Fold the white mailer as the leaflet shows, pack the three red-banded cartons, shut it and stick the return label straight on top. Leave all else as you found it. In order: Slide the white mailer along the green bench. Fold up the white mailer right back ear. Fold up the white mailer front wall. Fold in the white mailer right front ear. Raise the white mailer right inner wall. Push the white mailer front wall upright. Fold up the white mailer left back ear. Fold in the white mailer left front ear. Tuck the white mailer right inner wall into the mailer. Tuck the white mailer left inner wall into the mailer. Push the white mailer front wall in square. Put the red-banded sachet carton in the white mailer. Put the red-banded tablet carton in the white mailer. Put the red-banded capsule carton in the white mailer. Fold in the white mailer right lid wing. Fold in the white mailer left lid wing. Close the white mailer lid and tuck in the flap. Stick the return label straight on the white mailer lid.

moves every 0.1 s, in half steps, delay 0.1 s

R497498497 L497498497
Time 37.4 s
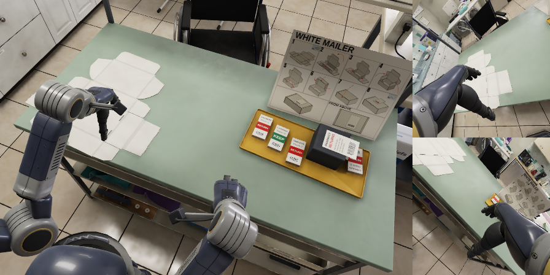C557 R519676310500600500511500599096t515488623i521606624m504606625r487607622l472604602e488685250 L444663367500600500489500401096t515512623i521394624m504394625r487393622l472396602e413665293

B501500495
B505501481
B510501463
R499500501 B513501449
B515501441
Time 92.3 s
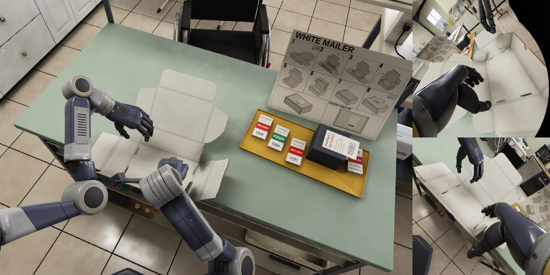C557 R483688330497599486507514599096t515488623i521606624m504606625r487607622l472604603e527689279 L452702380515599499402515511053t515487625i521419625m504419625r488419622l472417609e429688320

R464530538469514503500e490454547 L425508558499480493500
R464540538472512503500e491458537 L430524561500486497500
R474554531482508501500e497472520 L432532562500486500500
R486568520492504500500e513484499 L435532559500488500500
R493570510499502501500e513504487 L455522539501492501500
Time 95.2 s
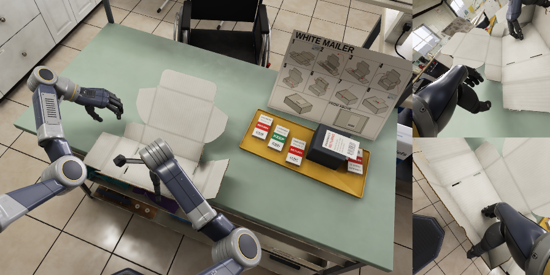C557 R476716341503591460493540591096t516487623i521606624m504603625r487607622l472603603e529681284 L426708402520598502403521489053t515487625i521419625m504419625r488419622l472417609e414684333

R516512499496468499500t499502501m499506501
R517512500494468500500m499507501
R517512500494466500500m499509500
R517514500496466499500t497504501m499510500
R518514501496466499500t496505501m499511499
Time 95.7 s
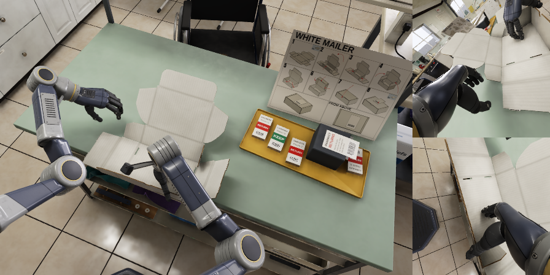C557 R480716342516591463466541585096t517486622i521606624m504602626r487607622l472603603e531679283 L426708402521598502403521489053t515487625i521419625m504419625r488419622l472417609e414684333

R516512501494470500500m499512499
Rt496502501m499513499
R507514499496496499500m499514498
Rt495502500m499515498
R506514500m499515498
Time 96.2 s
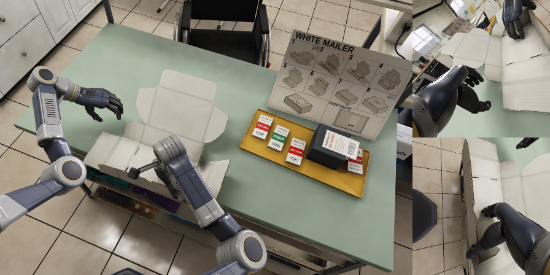C557 R482716342522592466452540578096t517486622i521606624m504603626r487607622l472603603e532679283 L426708401521598502403521489053t515487625i521419625m504419625r488419622l472417609e414684333

Rt495505501m499515497 L501500501t501499500i500499500
Rt495506502m498516497 Lt521488500i501486499m500494502r500498500
Rt495507502m498516497 Lt546466490i502469495m500480503r499488500l499495499
Rm498517497 Lt551445473i504454484m500447492r498469497l495487497
Rt494505501 Lt528433458i504455475m500441480r496450485l491473487
Rm498518497 Lt495440458i503474482m501460481r496457481l490469481
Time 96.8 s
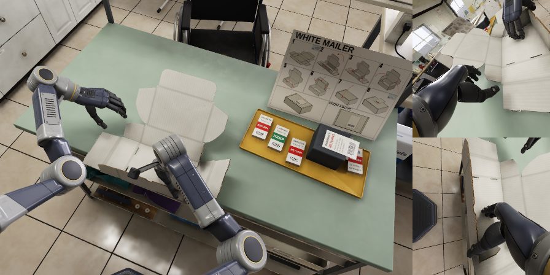C557 R482716342522591466452540578096t516489623i521606624m504603626r487607622l472603603e532679283 L426708402520598502403521489051t561456615i523387620m504393627r487404622l470411608e414684334

Rm498518496 Lt484464475i502489491
Rt495503500m499519496 Lt488486490i501496496m500493493r499490491
Lt495500503i501503503m500510507r500497498l499497496
Rt496502500m499519496 Lt495509511i502511510m500562519r502533517l501511508
Rm499520496 Lt488516516i503517513m501602490r505586507l508553515
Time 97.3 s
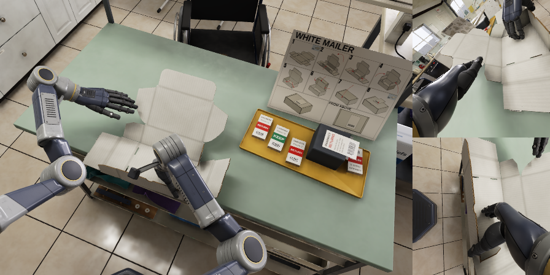C557 R482715342522592466452540578096t514490623i521606624m504604626r487607622l472603603e532679283 L427708402520598502403521489026t558398576i527362603m504353609r483359602l460380589e414684334

Rt497500500m498520495 Lt480520514i502520512m501588447r507597463l516580487
Lt481514510i501516508r505560438l514564458
Rm498521495 Lt487507504i500508503l511525454
Rt497501500 Lt494502501i500505501r500499483l503502476
Rm498521495 Lt499502500i500498498m500499495
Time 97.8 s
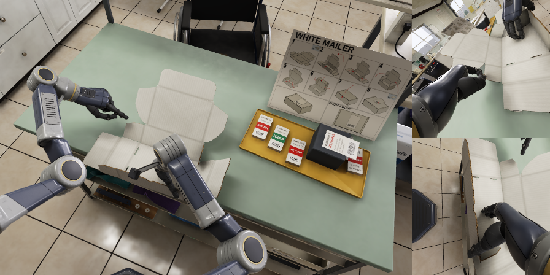C557 R482715342522592466452540578096t514488623i521606624m504604626r487607622l472603603e532679283 L427708402520598502403521489000t534420596i529392623m505461569r490463562l477463562e414684334

Rm498522495 L500512506t500500498i501496497
L500546525500502500500t500501499i501495497m500499497
R501514501m498522494 L501574535500506500500i501496497
Rt498501500m498522494 L508570517499512499500i500496497l500500499
R501512501 L510548487501514499500i500496497e497508497
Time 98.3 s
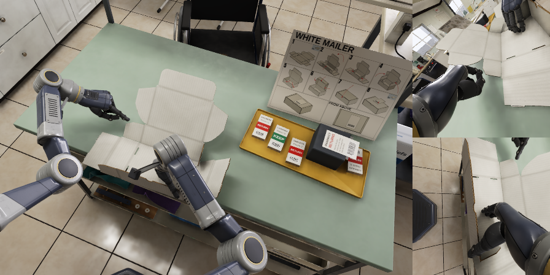C557 R482715342522592466452540578096t514489623i521606624m504605626r487607622l472603603e532679283 L427717406520598502403520491000t533421595i529394624m505460564r490462559l478463555e410684335

Rt499501500m498523494 L496522459i500496497
L486500438500500500500i501496497
L488484431500492500500i501495497
Rt500501499m498522493 L497474432500488500500i501495496
L516470436499486501500i502495495
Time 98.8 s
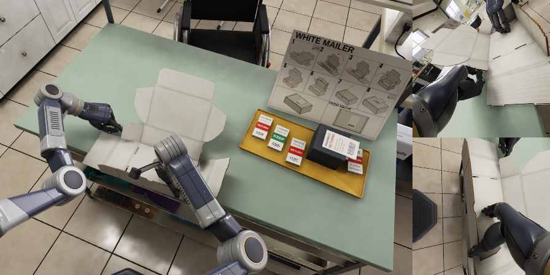C557 R482715342522592466452540578096t514489623i521606624m504606626r487607622l472603603e532679283 L426722395521598502402521494000t533422595i528394624m505460564r490462559l478463554e414692327

Rt501501500 L533472442497486500500i502496495
Rt499501500m498520494 L548480452499486499500e541516445
Rt498502500m498517495 L558494462500486500500i501495497e538512445
Rt500502500m498516496 L564508473499484501500i501498499
L564520488497484500500i501494497
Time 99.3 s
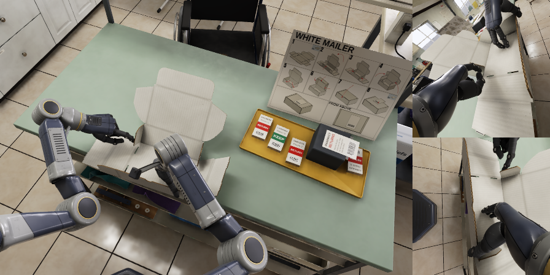C557 R482715342521592466452540578096t514491623i521606624m504611624r487607622l472603603e532679283 L436716380521598505404521481000t533422595i529389619m505460564r490462559l478463554e424699311

Rm498515497 L557532503499484499500i500500501
Rm498514497 L544536513500486500500i500501502
Rm499513497 L521522510
Rm499513497 L504506504i499502502
Rm499512498 Li499502501
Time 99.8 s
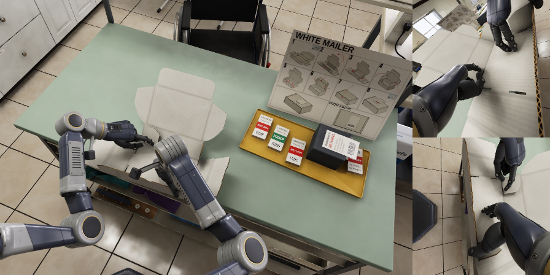C557 R482715343521592467452540578096t516492623i521606624m504610624r487607622l472603603e532679283 L449722380520598506407521469000t533422595i530388620m505460564r490462559l478463554e428702302

Rm499511498
Li499502501
Rm499510498 Li499502501
hold
Rm499509499
Rm499508499
Rt499501500 L489494497500502500500
Rm499508499 L456472490500506500500
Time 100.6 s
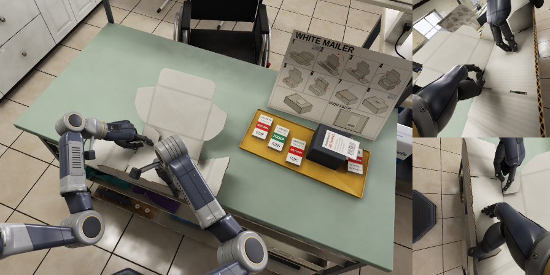C557 R482715343521592467452539578096t516491623i521606624m504609625r487607622l472603603e532679283 L449722380520598506407521469000t533422595i529391621m505460564r490462559l478463554e427702302

Rm499507499 L428460493500512500500i500501501
L414474515500518500500i500499500e477478565
Rm499506499 L412488528500516500500e471476571
L417480504497502503500e473490541
R500514497m499506499 L424466474499488507500e445532507
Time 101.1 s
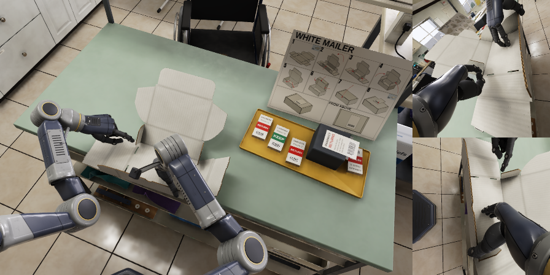C557 R482715343521592467452539578096t516491622i521606624m504608625r487607622l472603603e532679283 L431716382520598505404521480000t533422595i528391622m505460564r490462559l478463554e423698314

L441464460499484507500e407562483
Rm499506500 L458472455497486506500e397560476
L463476455497484503500e405546476
R501514496m499505500 L465478439496478504500e417542461
Rm499505500 L466480418496470504500e427540443
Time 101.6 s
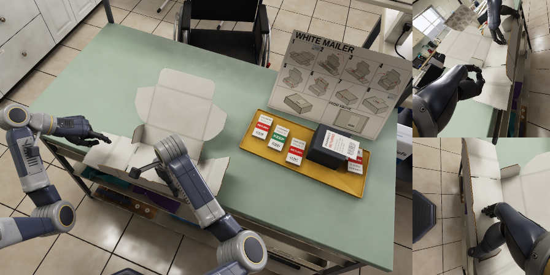C557 R482715343521592467452539578096t515491622i521606624m504608625r487607622l472603603e532679283 L415708372514599506407515467000t533422595i528390621m505460564r490462559l478463554e401710311

L471486405496466504500e445536428
L478494404496466504500e466530421
L482496405497466503500e476522419
R503516497m500504501 L483500409497466503500e481518412
L499530428497474503500
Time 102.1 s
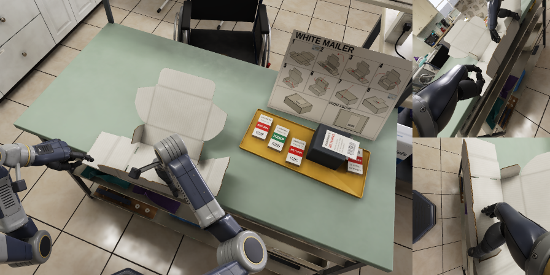C557 R482715343521592467452539578096t515491622i521606624m503608625r487607622l472603603e532679283 L407704347508599507421511440000t533422595i528390621m505460564r490462559l478463554e387720291

L520564452499482501500
R503516494 L534574486
L538566519
Rm500504500 L528542545500506500500
L512516558500510500500
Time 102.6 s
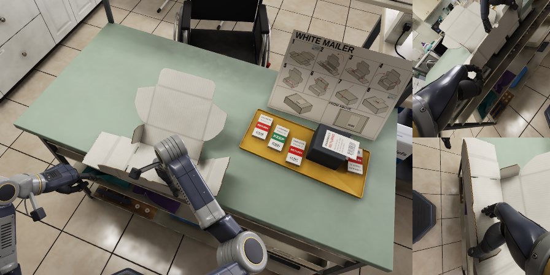C557 R482715343521592468452539579096t515491622i521606624m504607625r487607622l472603603e532679283 L412718338506600507431509429000t533422595i528390621m505460564r490462559l478463554e383720261

L504502544500508500500
Rm499504500
hold
hold
Rm499504501
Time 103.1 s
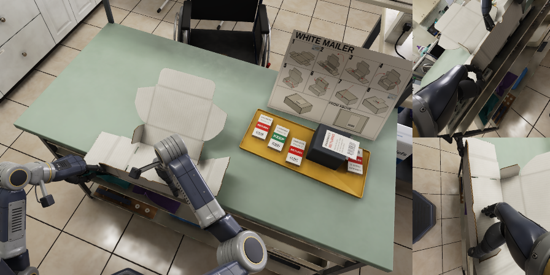C557 R482716343521592468452539579096t515491622i521606624m504607625r487607622l472603603e532679283 L414720346507600506427509432000t533422595i529390621m505460564r490462559l478463554e384721270

hold
L500502503
hold
hold
hold
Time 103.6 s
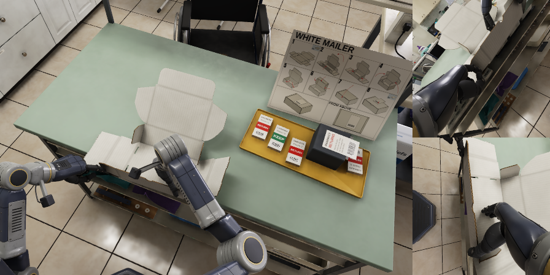C557 R482715343521592468452539579096t515491622i521606624m504607625r487607622l472603603e532679283 L414721347507600506427509432000t533422595i529391621m505460564r490462559l478463554e384721270

L501502521500516500500i500499500
Rt500501500 L505502542500532500500
L511502548500536500500
Rm500503500 L517502545500536500500i500499499
L521500541500536500500i500498499
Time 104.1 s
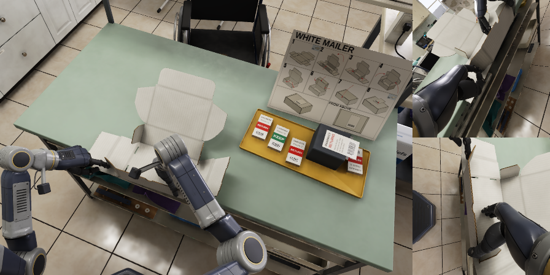C557 R482715343521592468451538579096t516492622i521606624m504606626r487607622l472603603e532679283 L416721355508600504414509450000t533422595i529391622m505460564r490462559l478463554e386721282

L525498537500534500500i500498499
L530500533500534500500
L531500528500536500500i500498499
L532500524501536499500
Rm499504501 L535500521501536499500
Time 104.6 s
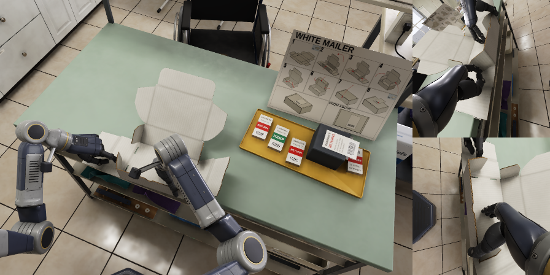C557 R482716343521592468452539579096t516492622i521606624m504606625r487607622l472603603e532679283 L423721365509600501402509483000t533422595i529391621m505460564r490462559l478463554e388717300

L537500514500536500500
L535500510500534500500i500498499
L537502506500534500500i501498499
L535502502500536500500
L535500496500536500500
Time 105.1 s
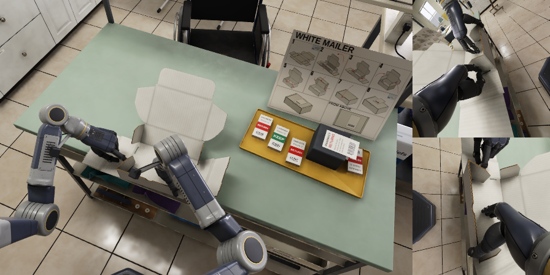C557 R482716343521592468452539579096t516492622i521606624m504606625r487607622l472603603e532679283 L433722368509600498402509517000t533422595i529390621m505460564r490462559l478463554e391711312

L534500486500534500500i500499500
L530502465501526499500
Rm499504500 L523502449501516499500
L513502462500508500500
hold
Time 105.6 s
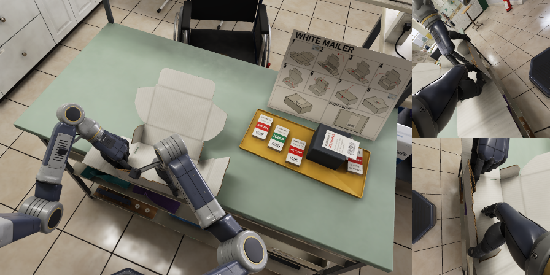C557 R482716343521592468451539579096t516492622i521606624m504607625r487607622l472603603e532679283 L440722360508600497409509540000t533422595i528390621m505460564r490462559l478463554e393710314

hold
Li503498499
R503514494
hold
Li503498499
Li504498499
Rt498501500 Li504497499
L497500503
Rm500504501 L484498535501498501500
L469496565501494501500
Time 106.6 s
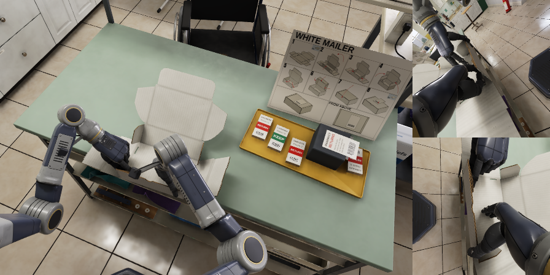C557 R482716343521592467452539578096t516492622i521606624m504607625r487607622l472603603e532679283 L440722361508600496409509540000t533422595i530389621m505460564r490462559l478463554e393710314

L456496555500482500500
L452498525500472500500i499501501
L453500501500466500500i498502501
L459498490500466500500
L462498484500466500500
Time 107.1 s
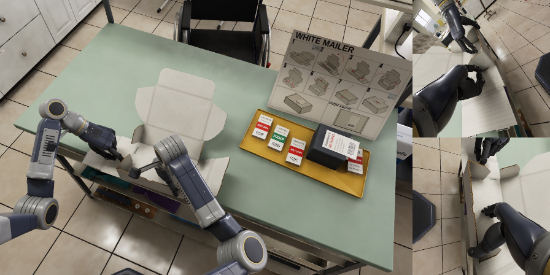C557 R482715343521592468452539579096t515492622i521606624m504606625r487607622l472603603e532679283 L428722370509600498402509518000t533422595i530390622m505460564r490462559l478463554e390709316

L465492484500468500500
L470466487501478499500
L482436493500490497500e490490518
L497418503500502494500e476474547
L511414511503512494500e462464561
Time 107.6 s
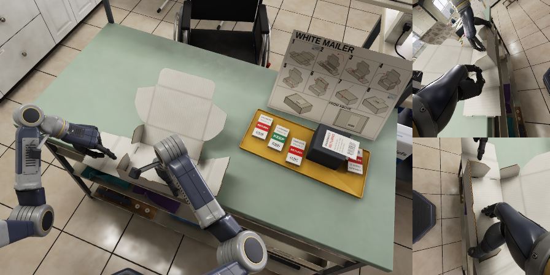C557 R482715343521592468452539579096t515492622i521606624m504607625r487607622l472603603e532679283 L421712367511599501401511499000t533422595i529390622m505460564r490462559l478463554e387712311

L540432523510520496500e463458562
L566452536516524499500e473452561
L579466543518526499500e491448559
Rm499504500 L582470543518528499500e515448555
Rt500500501 L583470541518528499500
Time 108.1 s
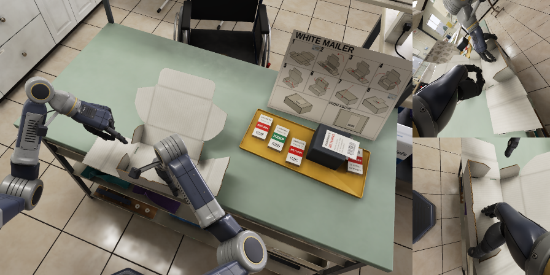C557 R482715343521592468452539579096t515492622i521606624m504606626r487607622l472603603e532679283 L435696376514598510403512521000t533422595i529390622m505460564r490462559l478463554e380700327

L580472539518524499500
Rt500501500 L551482523513514499500
hold
hold
hold
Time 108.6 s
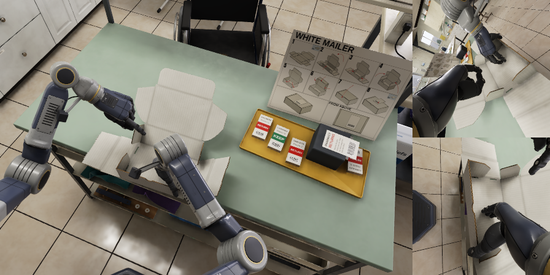C557 R482716343521592467452539578096t516492622i521606624m504606625r487607622l472603603e532679283 L449691383516597517407509536000t533422595i529390622m505460564r490462559l478463554e386690337

hold
Lt500506506i498500500m500501503
Lt497527523i496501501m500501519r500505508l501500502
Lt491556531i494503502m499477550r499496539l502503524
Lt487570522i494504502m499446555r497464561l498483549
Rm500504500 Lt486561506m499436536r498435550l493445547
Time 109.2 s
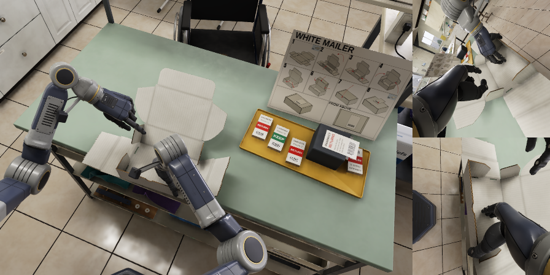C557 R482716343521592467452539578096t516492622i521606624m504606625r487607622l472603603e532679283 L448691383517597518407510536007t530448618i525391623m505460589r490468573l479466561e386690336

Lt490538497r499442522l492437524
Lt495519496m500480500l497453498
Lr500484497l500483494
Ll501492496
hold
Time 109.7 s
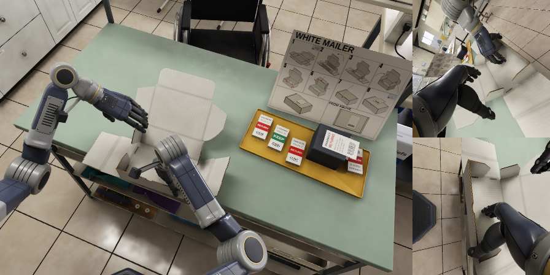C557 R482716343521592467452539578096t516492622i521606624m504607625r487607622l472603603e532679283 L449691383517597518407510536096t515512623i521394624m504394626r488399623l472402605e386690336

hold
hold
hold
hold
hold
Rm499503501
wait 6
Rm500504501
hold
hold
L504508504t500489502i500511502m500506500r500507500l500504502
L506518509t500483502i500517502m500512500r500513500l500509505
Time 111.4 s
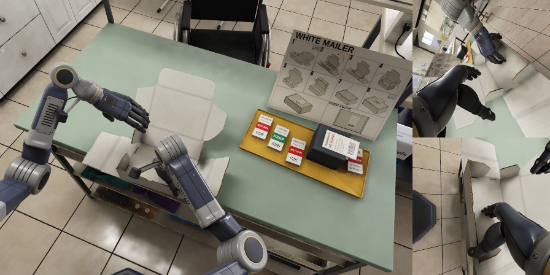C557 R482715343521592468452539579096t516492622i521606624m504606626r487607622l472603603e532679283 L448691383517597518407510536096t515512623i521394624m504394625r488393621l472396602e386690336

L507524510t500484501i500515501m500512500r500513500
L507522510t500489500i500511500m500512500r500513500l500506503
L507520510t500489500i500510500m500512500r500513500l500508503
Rm499504500 L508520509t500487500i500511500m500512500r500512500l500509502
L508520509t500488500i500511500m500512500r500512500l500511501
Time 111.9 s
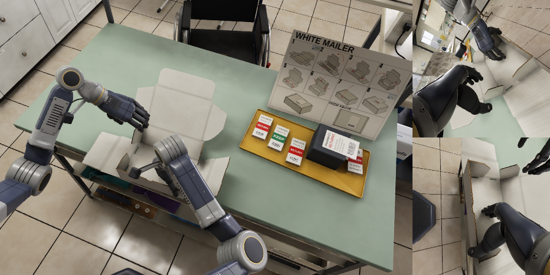C557 R482715343521592468452539579096t516492622i521606624m504606626r487607622l472603603e532679283 L450697386517597517407510536063t515491625i521416626m504412625r488414621l472407608e387691336

L506520509t500491500i500512500m500512500r500512500l500512500
L503516506t500491500i500506500m500512500r500511500l500512500
L503514503t500498500i500506500m500505500r500505500l500511500
L504512501t500497500m500505500r500503500l500505500
L504512501500498500500t500497499i500504499m500502499l500503500
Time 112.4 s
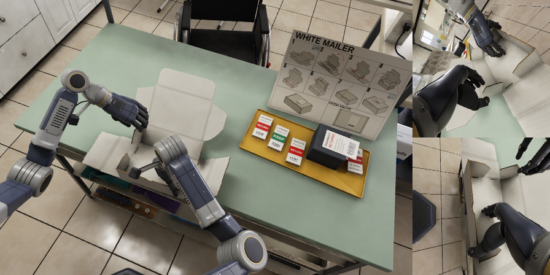C557 R482716343521592467452539578096t516492622i521606624m504606625r487607622l472603603e532679283 L452702388517597518407510536031t515476625i521430626m504429626r488431621l472427609e388692335

L503512503t501487497i500507498m500504499
L503514503t500496499i500502499m500501499
Rt499500500 L503514503t500493498i500503499m500502499
L503512503t499505501i500496501m500500501
L504512501
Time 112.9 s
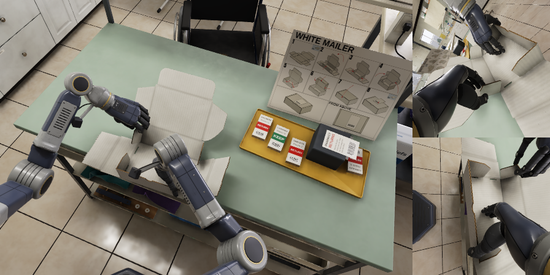C557 R482716343521592467452539578096t516492622i521606624m504606625r487607622l472603603e532679283 L452706389517597518407510535019t516469623i521436624m504433624r488432621l472430609e388693334

L503512500
L501514501
L501514501
L504512501
L504512501
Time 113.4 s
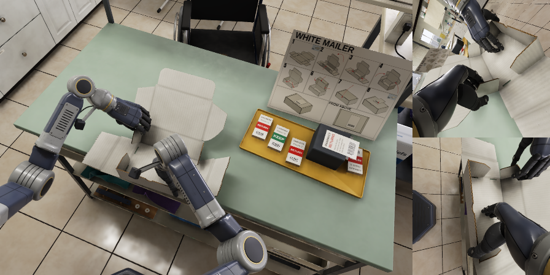C557 R482716343521592467452539578096t516492622i521606624m504606625r487607622l472603603e532679283 L453709390517597518407510535025t515473624i521433625m504433626r488432621l472430609e388694333

hold
hold
Lt500497500i500504500m500505499r500504500l501505500
Lt500496500
Rm500504500 Li500505500m500505500r500504500l500505500
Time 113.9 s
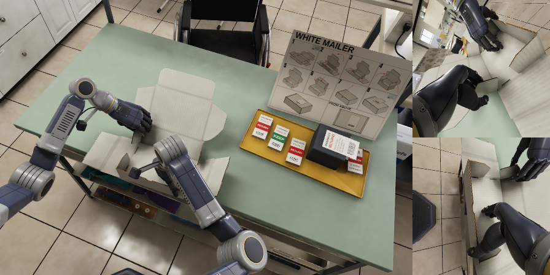C557 R482716343521592467452539578096t516492622i521606624m504606625r487607622l472603603e532679283 L453711390517597518407510535024t515473624i521434625m504434625r488433621l472431609e388694333

Lt500497500i500505500m500504500r500504500l500505500
Lt500497500i500505500m500504500r500504500l500505500
Li500505500m500505500r500504500l500506500
Lt500497500i500505500m500504500r500504500l500506500
Lt500497500i500505500m500505500r500504500l500506500
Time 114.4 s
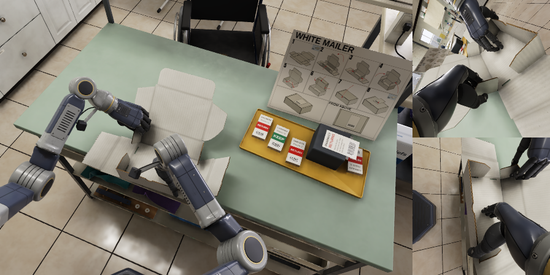C557 R482716343521592467452539578096t516492622i521606624m504607625r487607622l472603603e532679283 L453711390517597518407510535011t515467624i521442625m504442625r488440621l472440609e388694333

Lt500497500i500505500m500505500r500505500l500505500
Lt500497500i500505500m500505500r500505500
Lt500497501r500505500
Lt500499500i500502499m500501499r500506500l501503500
Lt502485494i499508496m500504497r500506500l501504500
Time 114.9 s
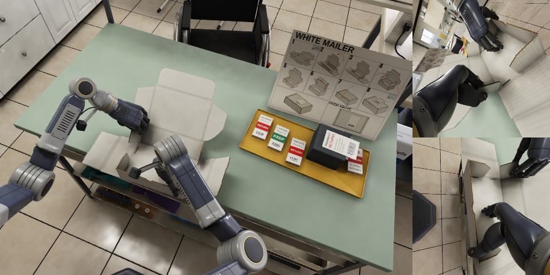C557 R482716343521592467452539578096t516492622i521606624m504607625r487607622l472603603e532679283 L453711390517597518407510535001t515464625i521448626m504447626r488447622l472447609e388694333

Lt504470485i498515492m500508495r500504498
Rm499504501 L500500497503500500500t506461478i498520490m500510495r501507497
L499500490516494501500t505463479m501510495
L499500482530490502500i495521489m501511494
L499502479534488500500r502507497
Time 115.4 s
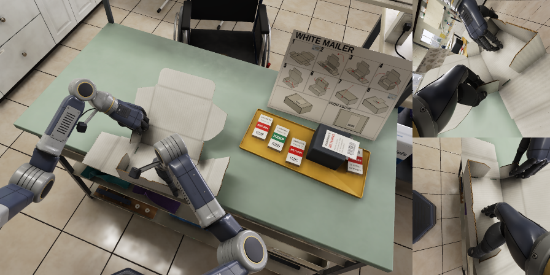C557 R482716343521592467452539578096t516492622i521606624m504606625r487607622l472603603e532679283 L454711390516596523406508534000t515461623i522449625m503448625r487449622l473451609e388696331

L499502479534486500500m502512494
L499504482534484500500
L499506482535484499500
L500508480535484499500
L500508480534484497500
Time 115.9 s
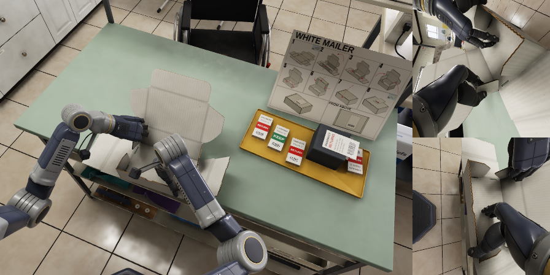C557 R482715343521592468452539578096t516492622i521606624m504607625r487607622l472603603e532679283 L454711385511583555403498522000t515461623i521450625m507448625r488450622l473451609e384709317

Rm499503500 L500510483534484497500
L500510483534482497500
L500512483533482496500
L500512486534482494500
R504514496492496497500 L500514486534482494500
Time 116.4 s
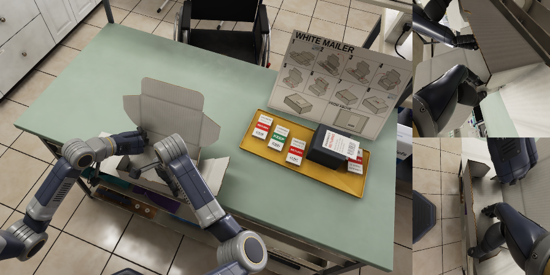C557 R482716343521592467452539578096t516492622i521606624m504607625r487607622l472603603e532679283 L454712381503561580400497506000t515461623i521450625m507449625r488450622l473451609e383718297

R504514496492494497500 L501516487533484493500
R504514496493492496500m500503501 L500518492521488496500t505465480r501507496
R506516497493492496500 L500520497510494499500
L500518500
hold
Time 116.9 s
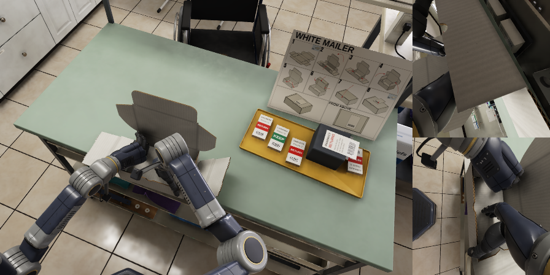C557 R482716343523592469448539576096t516492622i521606624m503607625r487607622l472603603e532679283 L454713379495540591400502494000t515461623i521450625m507449625r488451621l473451609e382721281

R504514496492498497500m500503501
hold
Rt498501500 L497514506
Rm501502501
hold
R501516496 L497516506504500501500
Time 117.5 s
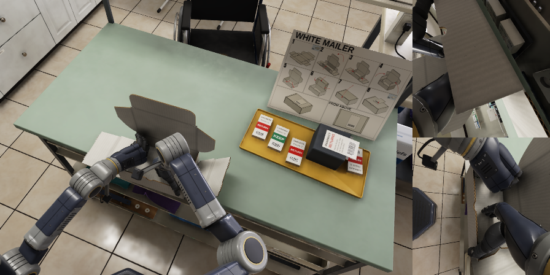C557 R483715343523592469447539575096t516492622i521606624m504607625r487607622l472603603e532679283 L454713378495540592400502494000t515461623i521449625m507449625r488452621l473451609e382721280

L499516504514500503500
L499520504511498503500
L497522506
Rt497500500 Lt506465480m498512493r501504498
hold
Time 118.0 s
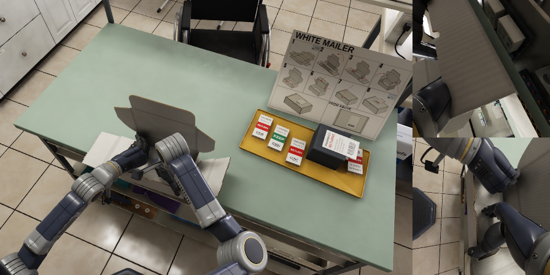C557 R483715343523592469447539576096t516492622i521606624m504607625r487607622l472603603e532679283 L454714378495532594400502494000t515461623i521449625m507449625r488452621l473451609e382721276

Rm501501500
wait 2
Rm501501501 L497524506
Lm498513492
Rm501500502 Lt505464479m497510494r501503498
hold
Rm502500502 L497524506501500501500
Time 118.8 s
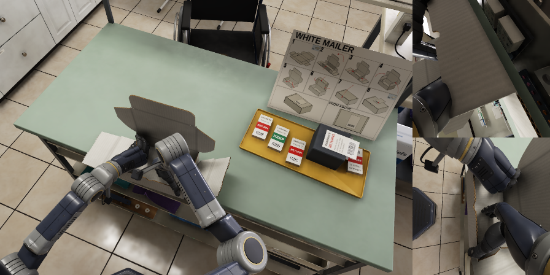C557 R483716343523592469447539576096t516491622i521606624m504607625r487607622l472603603e532679283 L454714378495533594400501494000t514461623i521449625m503449625r488451621l473451609e382721277

hold
Rt497501500
Rm502500501
hold
Rm502499501
hold
hold
hold
hold
hold
hold
hold
Rm502498502
hold
hold
Rt496501500
hold
Rm502498501
hold
hold
hold
Rt497502500
hold
hold
Rt497501500m502497502
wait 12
Rm502496501
hold
hold
hold
Rm502497502
